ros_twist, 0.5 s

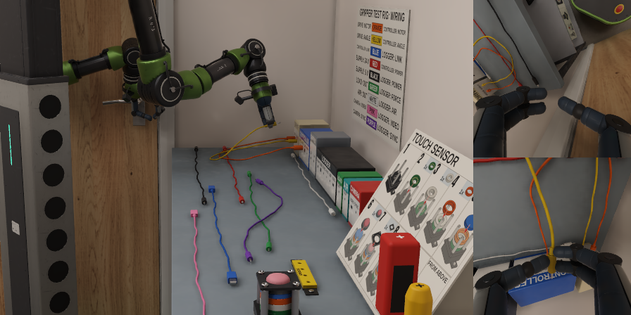R 540 -281 117, 35 0 -94, 57 80 21, 4, tips 0 -12 127, 12 10 130, -12 10 130. L 356 79 111, 42 -29 -86, -25 88 -41, 15, tips 0 17 130, 12 -15 131, -12 -15 131. Base. Camera -955 -1773 527, 65 72 -23, 74 -67 1

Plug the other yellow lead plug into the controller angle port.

right_twist: {linear: {x: 0.079, y: -0.009, z: -0.110}, angular: {x: -0.04, y: 0.43, z: 0.10}}
right_gripper: {position: 0.000}
right_thumb: {thumb_x: 0.000, thumb_y: 0.000, thumb_z: 0.000}
right_index: {index_x: 0.000, index_y: 0.000, index_z: 0.000}
right_middle: {middle_x: 0.000, middle_y: 0.000, middle_z: 0.000}
left_twist: {linear: {x: 0.001, y: 0.000, z: 0.000}, angular: {x: 0.00, y: 0.00, z: 0.00}}
left_gripper: {position: 0.015}
left_thumb: {thumb_x: 0.000, thumb_y: 0.000, thumb_z: -0.002}
left_index: {index_x: 0.000, index_y: 0.000, index_z: 0.000}
left_middle: {middle_x: 0.000, middle_y: 0.000, middle_z: 0.000}
cmd_vel: {linear: {x: 0.000, y: 0.000}, angular: {z: 0.000}}
